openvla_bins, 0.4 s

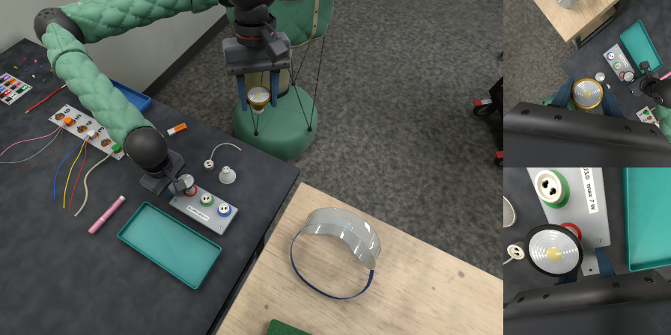R -218 62 781, 6 51 86, -51 75 -41, 31. L 14 -132 551, 6 70 72, -99 15 -6, 49. Camera 725, -2 -49 -87

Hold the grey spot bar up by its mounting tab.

142 93 98 127 124 119 0 128 128 127 128 128 128 90
